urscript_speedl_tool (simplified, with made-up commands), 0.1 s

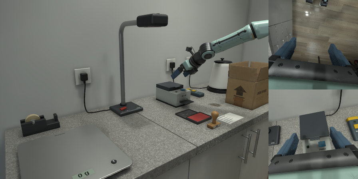R 262 226 1076, -42 66 62, 82 0 57, 91. L 519 100 373, 0 100 0, 56 0 -83, 94. Camera 403, 0 28 96, 100 1 0

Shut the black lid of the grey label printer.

right: speedl(in_tool([-0.003, 0.004, -0.094, 0.00, 0.00, 0.00]), a=5)
right: rq_move(0)
left: speedl(in_tool([0.000, 0.000, 0.000, 0.00, 0.00, 0.00]), a=5)
left: rq_move(0)
